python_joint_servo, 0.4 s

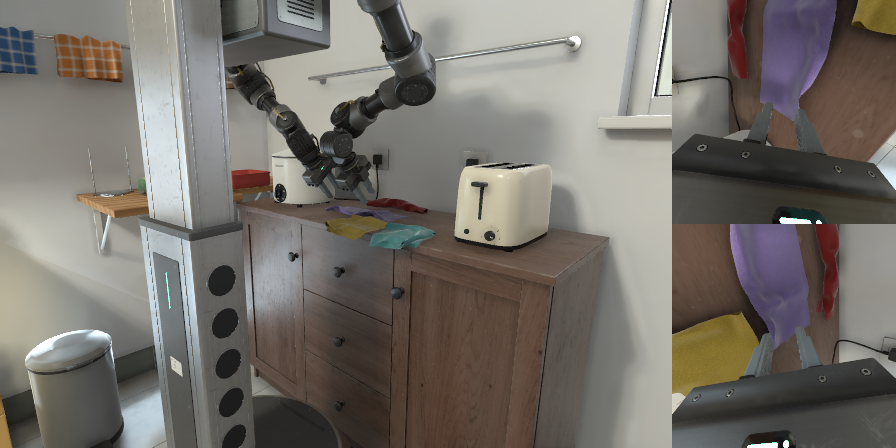R joints 55 0 -109 83 -61 -72 82, 477 -17 884, 64 -6 -77, 76 -7 64, 32. L joints 60 25 -121 100 -10 -66 33, 490 137 883, 64 -5 -77, -77 7 -64, 32. Torso joints 942. Base. Camera -528 -755 1080, 74 64 -23, 65 -76 -1
right.servo_j([0.966, 0.005, -1.898, 1.449, -1.061, -1.255, 1.437])
right.gripper.move(0.032)
left.servo_j([1.044, 0.428, -2.115, 1.747, -0.167, -1.154, 0.576])
left.gripper.move(0.032)
torso.move(0.942)
base.move(0.000, 0.000, 0.000)

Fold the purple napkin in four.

right.servo_j([0.951, 0.038, -1.860, 1.497, -1.120, -1.298, 1.461])
left.servo_j([0.991, 0.445, -1.993, 1.741, -0.267, -1.155, 0.629])
left.gripper.move(0.036)
